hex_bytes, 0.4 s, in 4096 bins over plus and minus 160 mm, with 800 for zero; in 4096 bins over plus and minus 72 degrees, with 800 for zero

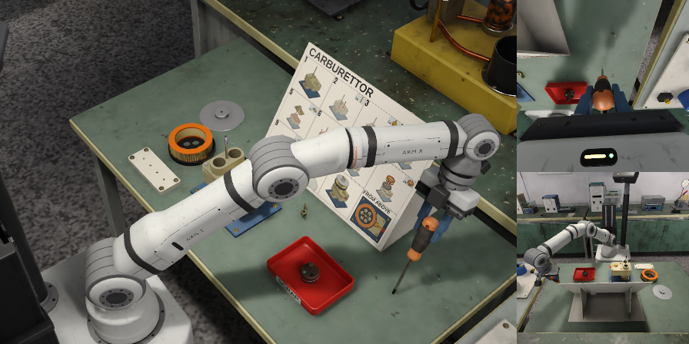R 337 1131 890, -27 93 -24, 67 1 -74, 32. Base. Camera 1292, 0 73 68, 100 0 0

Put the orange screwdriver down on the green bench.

B608019147F592C7FDFFF800800800
